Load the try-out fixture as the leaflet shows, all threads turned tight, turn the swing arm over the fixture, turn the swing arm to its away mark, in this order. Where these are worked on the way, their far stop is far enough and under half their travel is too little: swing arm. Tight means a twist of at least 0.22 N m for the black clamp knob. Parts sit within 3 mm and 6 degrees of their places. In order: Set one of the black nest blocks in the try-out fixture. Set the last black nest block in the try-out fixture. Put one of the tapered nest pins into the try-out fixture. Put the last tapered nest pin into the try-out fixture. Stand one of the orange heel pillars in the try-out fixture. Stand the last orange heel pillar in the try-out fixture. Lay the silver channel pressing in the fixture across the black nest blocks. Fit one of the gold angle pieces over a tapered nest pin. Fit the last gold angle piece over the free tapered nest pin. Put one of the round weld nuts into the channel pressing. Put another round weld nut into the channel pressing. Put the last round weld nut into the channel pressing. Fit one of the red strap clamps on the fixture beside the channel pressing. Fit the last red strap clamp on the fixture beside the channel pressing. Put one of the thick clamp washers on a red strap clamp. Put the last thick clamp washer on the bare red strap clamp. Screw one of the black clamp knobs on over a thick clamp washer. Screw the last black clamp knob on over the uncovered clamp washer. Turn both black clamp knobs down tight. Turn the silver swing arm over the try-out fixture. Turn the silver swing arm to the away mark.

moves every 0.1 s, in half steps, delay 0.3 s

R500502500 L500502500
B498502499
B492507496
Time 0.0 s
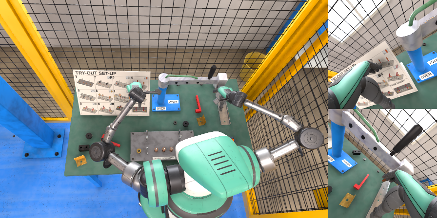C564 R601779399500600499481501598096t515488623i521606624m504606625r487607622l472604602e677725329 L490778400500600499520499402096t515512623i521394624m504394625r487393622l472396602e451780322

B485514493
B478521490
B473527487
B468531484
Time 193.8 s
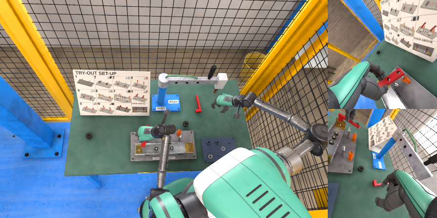C564 R602791391499600499412500548019t515523624i515570625m507544574r490540566l479539560e685721328 L503798348502600499600498492016t515468623i523437625m506437624r489457556l478458551e528788271

hold
L500500500
hold
hold
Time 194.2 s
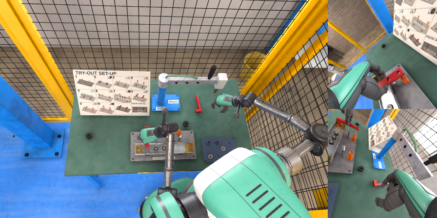C564 R602791391499600499412500548019t515523624i515570625m507544574r490540566l479539560e685721328 L504801347501600500600499506016t515468623i523437625m506437624r489457556l478458551e531787271

L500504497504502501500
L501506496506504502500e487508484
L504508495504504501500t503473489m499514494e479506488
L501510498e481504495
L500510500e486502499
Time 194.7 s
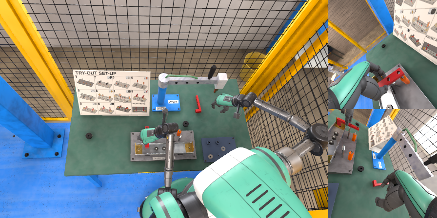C564 R602791391499600499412500548019t515523624i515570625m507544574r490540566l479539560e685721328 L504802347501600502600499505016t515468623i523437625m506437624r489457556l478458551e531788270

L500510500e484502500
L500506500e487500500
Le492500501
hold
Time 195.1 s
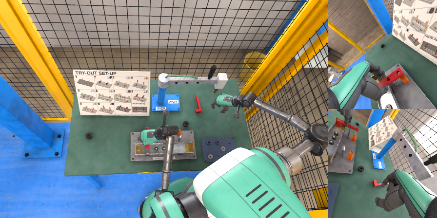C564 R602791391499600499412500548019t515523624i515570625m507544574r490540566l479539560e685721328 L505804347500600503600499504016t515468623i523437625m505437624r489457556l478458551e527789268

hold
L500512500e494500498
L500524500e487502494
L500530500e485504493
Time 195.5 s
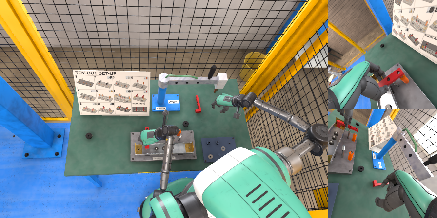C564 R602791391499600499412500548019t515523624i515570625m507544574r490540566l479539560e685721328 L505804347501600503600499504016t515468623i523437625m505437624r489457556l478458551e525789268

L500528500e485504493
L500520500e485502496
L500514500t502479492i498512496m500511495e486500499
Lt500493498i499504499m500504499e490500500
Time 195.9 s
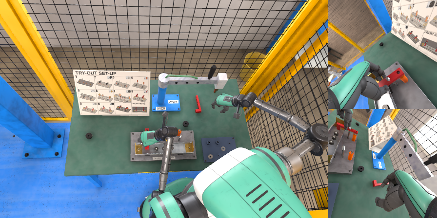C564 R602791391499600499412500548019t515523624i515570625m507544574r490540566l479539560e685721328 L505810347500600503600499504016t515468623i523437625m505437625r489457556l478458551e522790266

L501504498t500501500i500499500m500499500
Lt500501500m500498500
Lt500501500i500498500m500498500
Lt500502500i500498500m500498500
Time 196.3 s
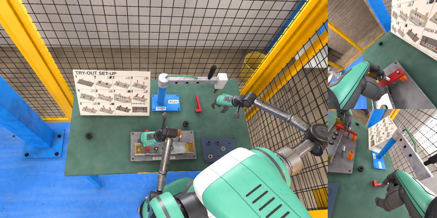C564 R602791391499600499412500548019t515523624i515570625m507544574r490540566l479539560e685721328 L505811347500600503600500504018t515469624i523436625m505437625r489457556l478458551e520790266

Lt500503500i500497500m500497500
hold
Lt500503500i500499500m500499500r500502504l500501502
Lm501499500r500501503l501503503
Lr500502507l501502505
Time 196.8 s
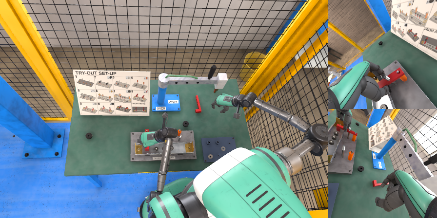C564 R602791391499600499412500548019t515523624i515570625m507544574r490540566l479539560e685721328 L505812347500600503600499504025t515472624i523432625m505433625r489457556l478458551e520790266

Lr500500504l501501503
Lt500501501m500500501r500500504
Li500499501r500500502l500500502
Rt500496501i500506502m499500505 Li500499500r500500502
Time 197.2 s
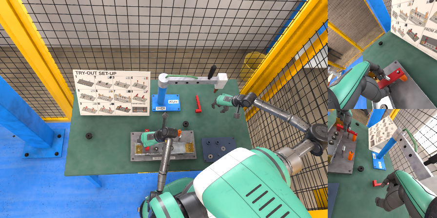C564 R602791391499600499412500548019t515523624i515570625m507544574r490540566l479539560e685721328 L505812347500600503600499504028t515474624i523432625m506432625r490458560l478461554e520790266

Rt499485502i502515502m498505523 Lr500500502
Rt500474501i504526501m498527544 Ll501500502
Rt500473498i505524498m501551544 Lr500501501
Rt501479496i505517497m502552527
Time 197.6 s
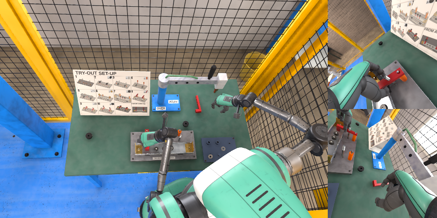C564 R602791391499600499412500548023t515521625i515574626m506543577r490540566l479539560e685721328 L505811347500600503600499504029t515475625i523431625m506431626r490459564l478461558e520790266

Ri504509497m501537507 Lr500501501
Ri503507498m500518500
Rt500498500
hold
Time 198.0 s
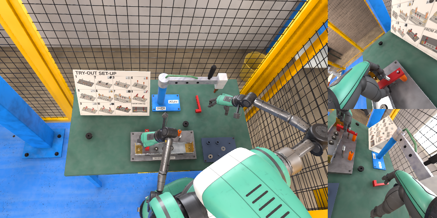C564 R602791391499600499412500548091t515491624i521599626m506594626r490540566l479539560e685721328 L505811347500600503600499504029t515475625i523431625m506431626r490459566l479461559e520790266

Rm500501500
hold
R496506505503496500500t500507501i500497501m500497500 L498498499t500502500i500498500m500498500
R472528531516480493500t500512501i500492501m500491500 L494478498502502501500
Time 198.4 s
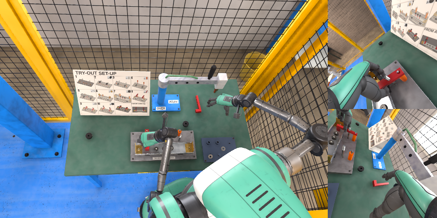C564 R602791391499600499412500548096t515488623i523605624m506606625r490540566l479539560e685721328 L505811347500600503600499504029t515475625i523431625m506431626r490460566l479461559e520790266

R446552560530460488500t500512501i500488501m500488500 L485456493502508501500e494498501
R436566572539452488500t500513500i500489500m500488500 L459458477502520501500e469504478
R439570572542450490500t500513500i500490500m500488500 L430472459502530501500e443510446
R449572559542452493500t500513500i500489500m500488500 L411482445501534498500e433508430
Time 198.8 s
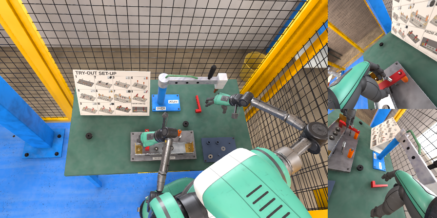C564 R598794396502600508407499538088t515497624i523599626m506600625r490540566l479539560e683723331 L504808346500600504600500502032t515477625i523429625m506430626r490460566l479461559e520790266

R465572546539454496500t500514500i500489500m500488500 L401484440500532497500
R483572533533462498500t500512500i500490500m500488500e469532519 L400478442497528500500e452498438
R497566523523472501500t500510500i500489500m500488500 L401472448496524505500
R501542514512484502500t500508500i500488500m500488500 L402470449496524505500
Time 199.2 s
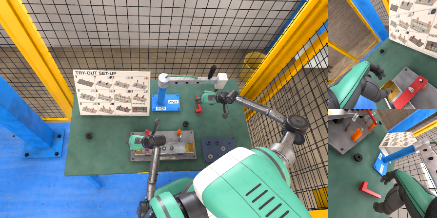C564 R586809411500593537400499502058t515512624i523585626m506585625r490540566l479539560e671734343 L488801337502600505598499481033t515477625i523429625m506430626r490460566l479461559e510791256

R501518506504494501500t500501500i500498500m500498500 L404470447495524503500
Rt500507499i500496499m500497499r500500498l500500498 L415474452496520502500
R498502499t500502500i500497500m500498500r500500501l501500500 L432482460497516500500
Rt500502499i500496499r500501500 L462492477497510500500
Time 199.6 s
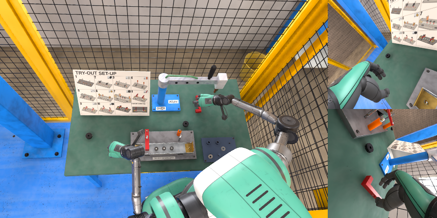C564 R584819416491587548401499484031t515524624i523571626m506570625r490540566l479539560e666741346 L467795325500600502592500461033t515477625i523429625m506430626r490460566l479461559e499790243

Rt500499500i500499500m500499500r500500501l500500501 L488498493
Rt500502500i500499500m500499500
R502502501t500506499i500497500m500498499r500500498l500500499
Rt500499500i500499500m500499500r499500500l501500500
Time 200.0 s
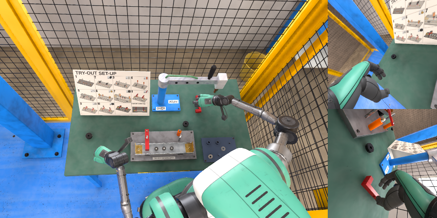C564 R584819416491587549401499484026t515527624i523568625m506568625r490540566l479539559e665742346 L455791318500600500588500452033t515477625i523429625m506429626r490460566l479461559e493787236

Rr500500501
R500500500r500500501l500500501 L501504498
L501506498
hold
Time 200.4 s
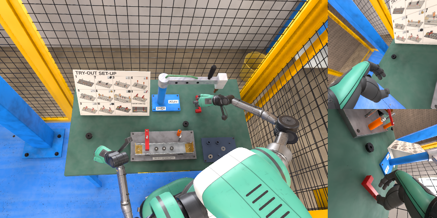C564 R584819416491587549401499484023t515529624i523567625m506567625r490540565l479539559e666742346 L455791318500600500588500452033t515477625i523429625m506429626r490460566l479461559e493787236

hold
hold
R500524500
R499544502t500502500i500498500m500499500
R499544502t500504500m500498500l500500499
